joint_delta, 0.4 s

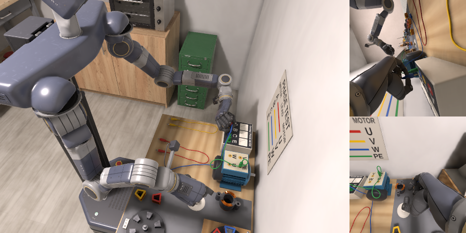R joints 36 22 -20 114 31 -88 30, 507 -220 1009, 20 54 -82, 94 -34 0, 9, tips 17 30 106, 18 64 108, 6 44 74, -10 41 66, -21 39 60. L joints 31 43 -38 55 98 -80 -157, 609 106 933, 69 -59 -42, 61 78 -8, 1, tips 17 -35 106, 19 -57 107, 6 -45 62, -10 -43 56, -22 -41 51. Torso joints 611. Base. Camera 498 -592 1743, -14 66 -74, 97 23 1

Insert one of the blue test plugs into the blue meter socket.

R500500500500500500500501i500500500m500500499r500500499l500500499 L497497502489500501488499t501491496i501509495m500500500r500500500l501501501
